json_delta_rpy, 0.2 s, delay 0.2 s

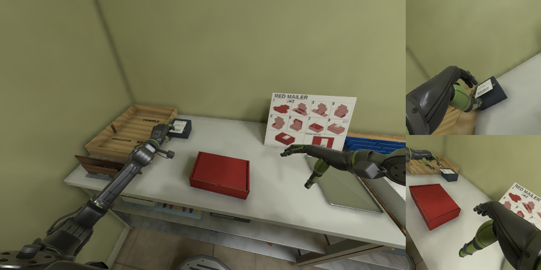R 430 -246 191, 3 31 -95, 88 44 17, 96, tips 15 -12 123, 21 105 124, 4 106 125, -12 107 122, -28 103 103. L 609 280 116, 73 -5 -68, -69 0 -73, 34, tips 15 -22 125, 23 -71 126, 6 -71 125, -9 -40 66, -22 -39 60. Base. Camera 105 15 580, 74 14 -66, 18 -98 0

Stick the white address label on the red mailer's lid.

{"right": {"position": {"x": 0.3, "y": -0.3, "z": -0.2}}, "left": {"position": {"x": 22.5, "y": -1.1, "z": -12.4}, "rotation": {"roll": -0.4, "pitch": -1.6, "yaw": -0.1}}}
